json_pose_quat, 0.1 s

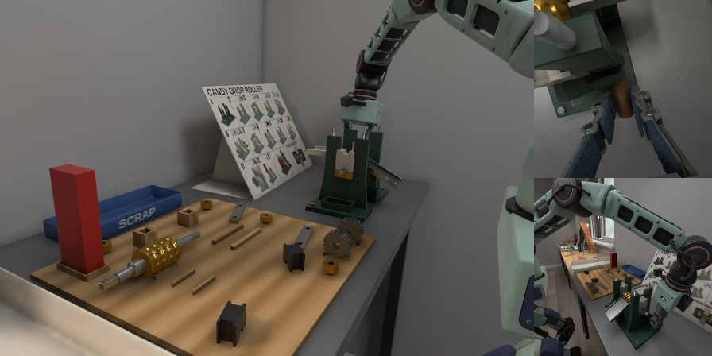R 443 -449 59, 5 22 -98, 100 -1 5, 22. Base. Camera 150 548 312, 47 -84 -28, -87 -49 3
{"arm": {"position": [0.443, -0.449, 0.059], "rotation": [0.059, -0.703, -0.703, -0.094], "gripper": 0.022}, "base": [0.000, 0.000, 0.000]}

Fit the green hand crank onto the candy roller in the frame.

{"arm": {"position": [0.427, -0.448, 0.046], "rotation": [0.058, -0.703, -0.702, -0.095], "gripper": 0.020}}
